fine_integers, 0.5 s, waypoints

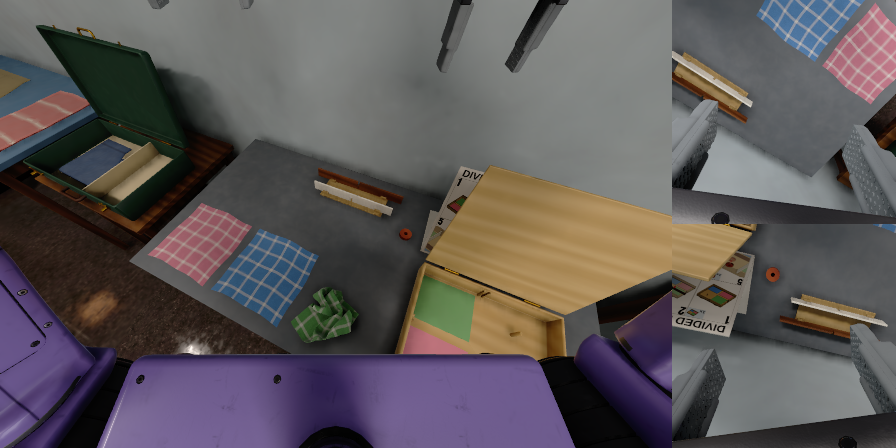R 500 -210 563, 0 0 -100, 0 100 0, 94. L 492 159 634, 0 0 -100, 0 100 0, 94. Base. Head 0 57. Camera 123 0 709, 54 0 -84, 0 -100 0
50017,-21049,56322,-14,-31398,10,9400,49244,15940,63426,-7,-31394,7,9400,0,0,0,-9,10012

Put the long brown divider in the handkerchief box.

49677,-21246,56479,-17,-31429,-6,9400,49019,15826,63534,-3,-31418,-13,9400,71,-4,-2555,-9,9998
